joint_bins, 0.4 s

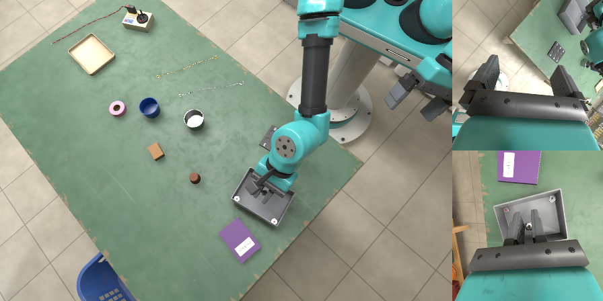R joints -20 64 76 -73 28 -104, 854 30 96, 59 2 -81, 2 -100 -1, 16. L joints -5 14 123 121 -19 83, 509 192 228, 55 -5 -84, 44 -84 34, 94. Camera 968 62 805, -20 -25 -95, -60 79 -8

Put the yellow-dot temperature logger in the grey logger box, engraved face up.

128 136 118 151 131 107 27 128 128 128 128 128 128 255
